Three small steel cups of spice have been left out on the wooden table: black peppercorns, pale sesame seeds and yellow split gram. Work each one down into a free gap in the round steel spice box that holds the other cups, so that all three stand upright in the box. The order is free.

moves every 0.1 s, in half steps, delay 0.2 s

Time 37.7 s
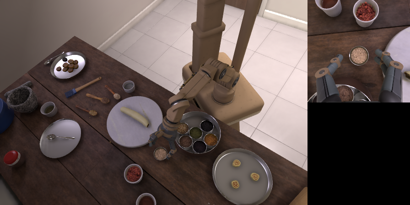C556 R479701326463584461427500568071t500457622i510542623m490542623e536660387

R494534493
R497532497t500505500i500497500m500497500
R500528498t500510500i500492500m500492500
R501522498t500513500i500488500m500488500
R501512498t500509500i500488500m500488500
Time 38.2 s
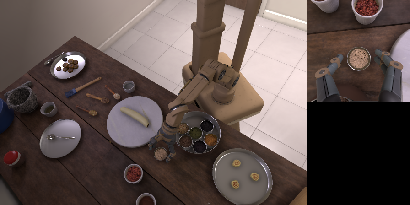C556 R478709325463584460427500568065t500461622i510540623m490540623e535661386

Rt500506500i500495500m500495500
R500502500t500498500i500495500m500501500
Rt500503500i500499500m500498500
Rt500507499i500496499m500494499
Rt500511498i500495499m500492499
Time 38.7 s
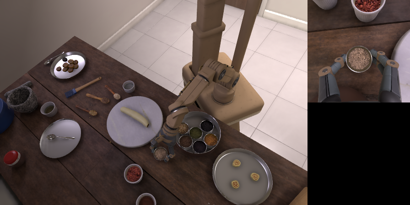C556 R478711325463584460427500568050t500467622i510530623m490533623e535661386

hold
Rt500510498i500493499m500491499
Rt500510499
hold
R502494500
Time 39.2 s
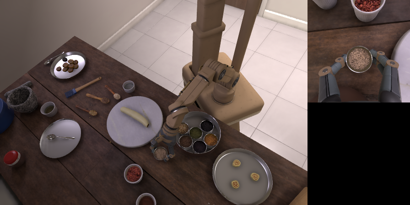C556 R478711325463584460427500568048t500469622i510530623m490532623e535661386

R504476501
R508456506500494500500
R516444517500480500500
R527442526501468498500
R537450534503464497500
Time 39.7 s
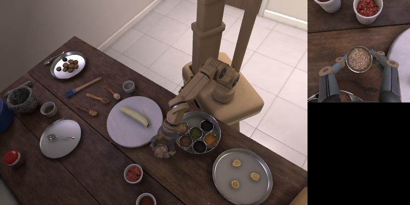C556 R480703327466584458423500563048t500469622i510530623m490532623e537659389

R545464541504464499500
R550480545504464499500
R553490549503464497500
R554498551503464497500
R553502549506462499500
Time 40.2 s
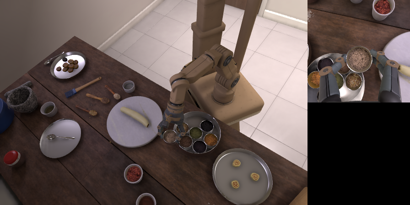C556 R494694340484585450405500531048t500469622i510530623m490532623e543652399

R555502548506462499500
R555502548505464497500
R554502551506464499500
R553506549504464499500
R548516544504464499500
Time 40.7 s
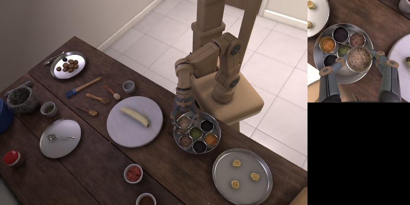C556 R507694353499587451400500501048t500469622i510530623m490532623e553649408

R540522536506468499500
R524516521504480499500
R508506506
hold
hold
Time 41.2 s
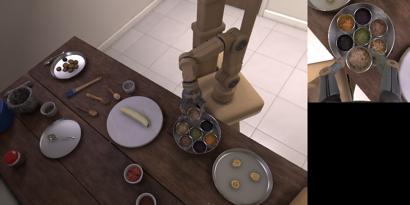C556 R516697361510588453402500479048t500469622i510530623m490532623e558649411

R499500496502500500500
hold
hold
hold
hold
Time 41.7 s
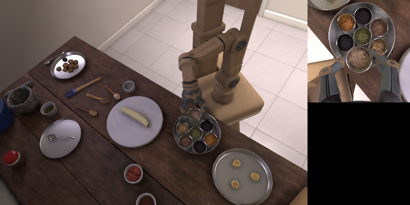C556 R515697361510588454402500479048t500469622i510530623m490532623e557649411

R506516499502508500500
R510530500502514500500
R506532501502512500500
R502532500500504500500
R500530498
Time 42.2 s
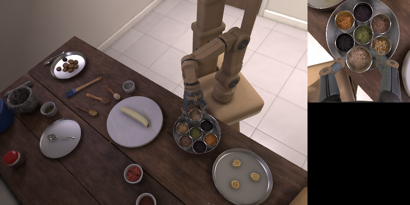C556 R517702361507588454401501486048t500469622i510530623m490532623e559649412

R500526498
R500522498
R500518498
R500514498
R500510498
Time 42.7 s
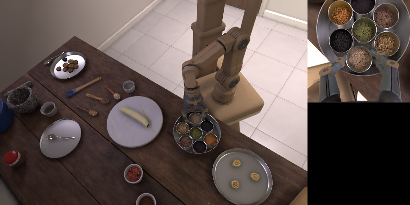C556 R517708361507588454401501486048t500469622i510530623m490532623e559649412

R500506498
hold
hold
hold
hold
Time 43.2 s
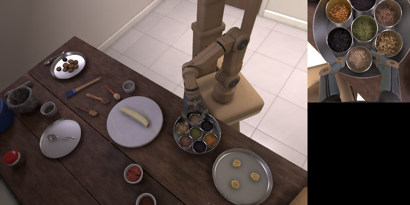C556 R517710361507588454401501486048t500469622i510530623m490532623e559649412

hold
hold
Rt500505499i500497500m500495499
Rt500499500i500502500m500499500
Rt500496500i500505500m500503500
Rt500496500i500505500
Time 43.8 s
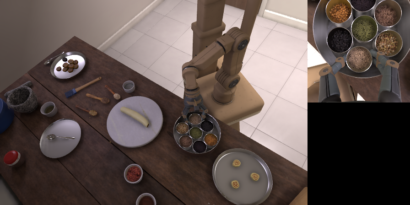C556 R517710361507588454401501486049t500468622i510530623m490532623e559649412

Rt500496500m500503500
Rt500496500
Rm500502500
hold
hold
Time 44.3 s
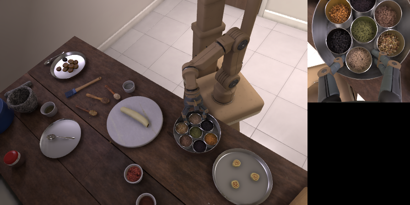C556 R517710361507588454401501486057t500464622i510535623m490535623e559649412

R500498498
R500488498
R500476498t500501500m500499500
R500466498
R501456498
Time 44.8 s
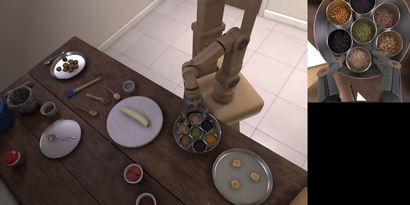C556 R517707361507588454401500486058t500463622i510535623m490536623e559649412

R504440501t500501500
R511428510t500496500i500504500m500504500
R523422525t500491500i500510500m500510500
R534428537500500500500t500485500i500515500m500515500
R540450544t500483500i500518500m500518500
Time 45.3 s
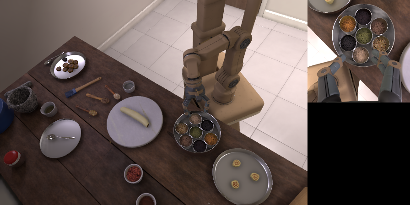C556 R519690364507588454401500486063t500461622i510538623m490538623e563649414

R537472540t500484501i500515501m500515501
R522490521t500487500i500514500m500514500
R507500504502500500500i500509500m500509499
R500502498t500495499
Ri500502500
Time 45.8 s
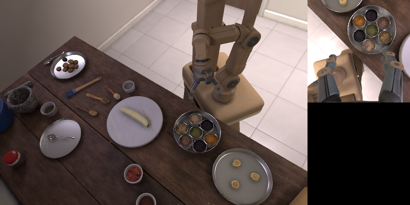C556 R527682373506588454401500486106t500439623i510561623m490561624e570650416

Rm500501500
hold
R497500497
hold
hold
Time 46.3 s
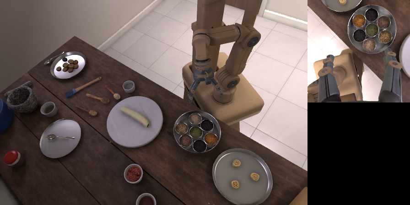C556 R526682373506588454401500486106t500436622i510563623m490563623e570650416

hold
hold
hold
hold
hold
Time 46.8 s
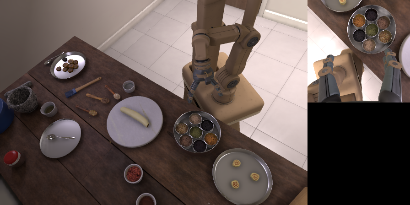C556 R526682373506588454401500486106t500436622i510563623m490563623e570650416

hold
hold
hold
hold
hold
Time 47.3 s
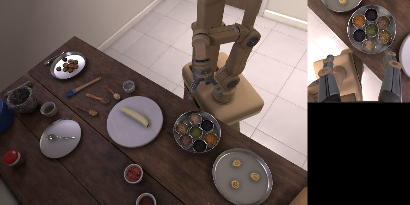C556 R526682373506588454401500486106t500436622i510563623m490563623e570650416

hold
hold
hold
hold
hold
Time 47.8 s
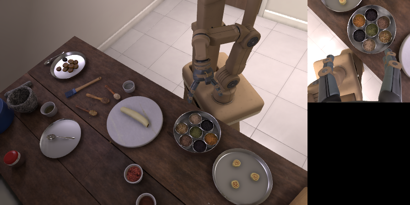C556 R526682373506588454401500486106t500436622i510563623m490563623e570650416

hold
hold
hold
hold
hold
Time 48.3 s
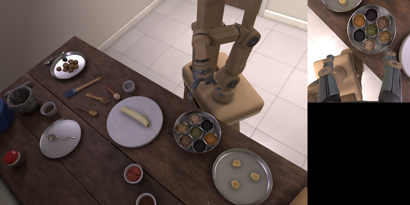C556 R526682373506588454401500486106t500436622i510563623m490563623e570650416

hold
hold
hold
hold
hold
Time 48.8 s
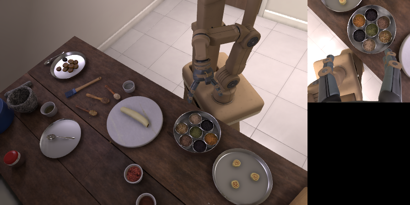C556 R526682373506588454401500486106t500436622i510563623m490563623e570650416

done
